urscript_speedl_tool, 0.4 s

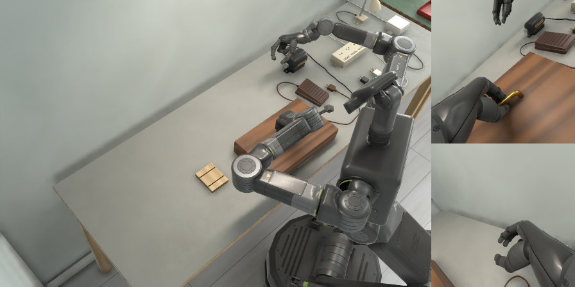R 297 1224 1376, -42 70 -57, -81 0 59, 25, tips 15 27 124, 24 67 126, 7 66 125, -10 40 66, -21 39 59. L 324 1315 1069, 5 100 5, 53 1 -85, 0, tips 15 -42 123, 22 -52 125, 5 -48 122, -12 -46 121, -27 -51 109. Base. Camera 1406, 2 80 61, 100 -3 0

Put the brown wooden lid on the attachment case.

speedl(in_tool([0.000, 0.001, 0.000, 0.00, 0.00, 0.00]), a=5) # right
rq_move(189) # right
set_thumb([0.000, 0.000, 0.000]) # right
set_index([0.000, 0.000, 0.000]) # right
set_middle([0.000, 0.000, 0.000]) # right
set_ring([0.000, 0.000, 0.000]) # right
set_little([0.000, 0.000, 0.000]) # right
speedl(in_tool([0.000, 0.002, 0.004, 0.00, 0.00, 0.00]), a=5) # left
rq_move(255) # left
set_thumb([0.000, 0.075, 0.035]) # left
set_index([0.008, -0.061, 0.027]) # left
set_middle([0.000, -0.012, 0.004]) # left
set_ring([-0.001, -0.010, 0.001]) # left
set_little([-0.007, -0.013, 0.003]) # left
set_base([0.000, 0.000, 0.000])
